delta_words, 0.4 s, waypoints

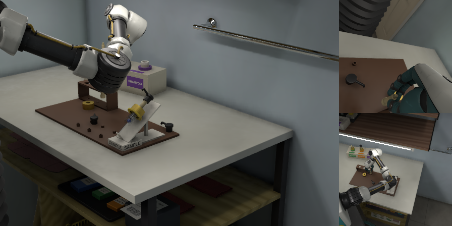R -218 566 1755, 0 100 0, -100 0 1, 3, tips 15 37 124, 24 56 126, 6 53 124, -10 41 61, -21 40 55. Base. Camera 1469, 0 35 94, 100 0 0

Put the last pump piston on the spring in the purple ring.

R right 18 up 47 away 35 cw 16 close 3t501509497i499494497m500497498r500500497l500500498 B500500500
